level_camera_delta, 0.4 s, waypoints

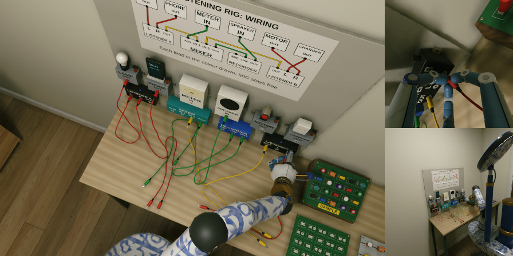R 373 1175 358, 31 55 78, -20 84 -51, 9, tips 0 -11 132, 12 6 134, -12 6 134. Base. Camera 1282, 1 93 38, 100 -1 0

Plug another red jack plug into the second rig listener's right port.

R500492500513499494491t500501500i495499497m505499497 B500500500
